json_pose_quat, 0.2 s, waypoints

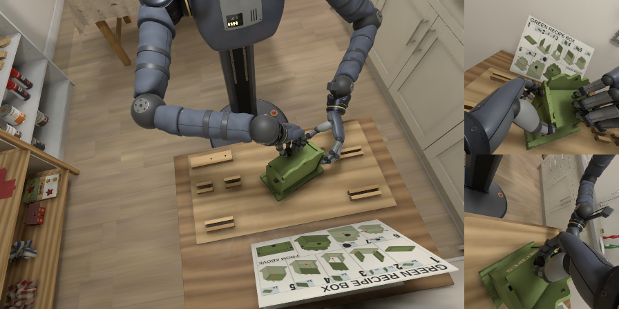R 501 31 950, 32 10 -94, -69 70 -16, 20, tips 15 29 125, 21 64 126, 4 64 125, -13 58 122, -27 60 109. L 511 123 917, 27 -82 -50, -95 -30 -1, 79, tips 15 -1 125, 21 -95 126, 4 -95 125, -12 -90 122, -28 -92 108. Camera 816 -138 1685, -43 -1 -90, 24 96 -12
{"right": {"position": [0.501, 0.031, 0.950], "rotation": [0.168, -0.385, 0.907, -0.017], "gripper": 0.020, "thumb": [0.015, 0.029, 0.125], "index": [0.021, 0.064, 0.126], "middle": [0.004, 0.064, 0.125], "ring": [-0.013, 0.058, 0.122], "little": [-0.027, 0.060, 0.109]}, "left": {"position": [0.511, 0.123, 0.917], "rotation": [0.289, 0.698, -0.514, 0.407], "gripper": 0.079, "thumb": [0.015, -0.001, 0.125], "index": [0.021, -0.095, 0.126], "middle": [0.004, -0.095, 0.125], "ring": [-0.012, -0.090, 0.122], "little": [-0.028, -0.092, 0.108]}}

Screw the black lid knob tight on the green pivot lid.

{"right": {"position": [0.500, 0.032, 0.950], "rotation": [0.168, -0.176, 0.970, 0.023], "gripper": 0.005, "thumb": [0.016, 0.035, 0.123], "index": [0.020, 0.059, 0.124]}, "left": {"position": [0.511, 0.122, 0.917], "rotation": [0.289, 0.698, -0.513, 0.407], "gripper": 0.064, "thumb": [0.015, -0.016, 0.126], "index": [0.020, -0.086, 0.127], "middle": [0.004, -0.088, 0.125], "ring": [-0.012, -0.091, 0.122], "little": [-0.027, -0.092, 0.108]}}
